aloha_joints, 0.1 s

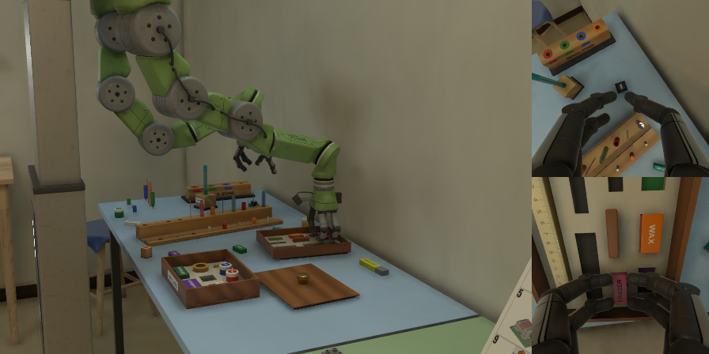R joints -13 26 30 19 26 -88 -44, 596 -76 15, 2 1 -100, 12 99 1, 17, tips 18 -17 129, 18 16 130, -18 16 130, -18 -17 131. L joints -3 -4 32 88 107 129 -85, 521 285 170, 20 42 -89, 85 -52 -6, 10, tips 18 13 147, 18 -13 147, -18 -23 146, -18 74 147. Torso joints 767. Base. Camera -222 -1588 572, 38 90 -21, 92 -39 1
[-0.046, -0.068, 0.551, 1.539, 1.875, 2.255, -1.480, 0.08, 0.018, 0.013, 0.147, 0.018, -0.013, 0.147, -0.018, -0.023, 0.146, -0.018, 0.074, 0.147, -0.228, 0.462, 0.521, 0.333, 0.456, -1.533, -0.774, 0.14, 0.018, -0.017, 0.129, 0.018, 0.016, 0.130, -0.018, 0.016, 0.130, -0.018, -0.017, 0.131, 0.767, 0.000, 0.000, 0.000]

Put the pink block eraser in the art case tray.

[-0.046, -0.068, 0.551, 1.539, 1.875, 2.255, -1.480, 0.08, 0.018, 0.013, 0.147, 0.018, -0.014, 0.147, -0.018, -0.023, 0.146, -0.018, 0.074, 0.147, -0.228, 0.463, 0.520, 0.333, 0.455, -1.533, -0.775, 0.20, 0.018, -0.022, 0.130, 0.018, 0.022, 0.131, -0.018, 0.022, 0.130, -0.018, -0.022, 0.131, 0.767, 0.000, 0.000, 0.000]
